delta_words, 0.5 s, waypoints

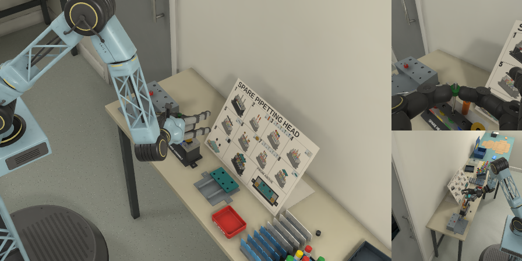R -50 1317 1326, 31 35 88, 94 0 -33, 7, tips 0 -19 157, 30 94 176, 0 12 160, -30 105 172. Base. Camera 1509, 0 72 69, 100 0 0

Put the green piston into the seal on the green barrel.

R down 11 away 2 tipright 1 close 7t500515492i500501500m500475483r500503497 B500500500
